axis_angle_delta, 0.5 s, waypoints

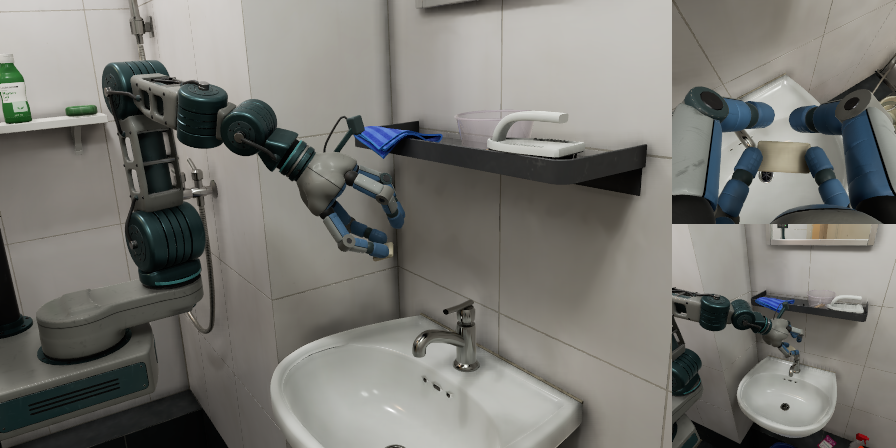R 495 -336 331, 66 -42 -63, -75 -36 -55, 49, tips 0 -25 154, 20 0 152, 0 44 159, -44 0 159. Camera -2 -1077 593, 46 84 -27, 87 -49 -6

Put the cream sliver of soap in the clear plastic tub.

position: 4.2 -3.6 17.7; rotation: -0.40 0.00 -0.92 1.1; gripper: 3.5; thumb: 0.0 0.0 0.1; index: -0.1 0.0 -0.1; middle: 0.0 -2.2 -0.7; ring: 2.3 0.0 -0.7
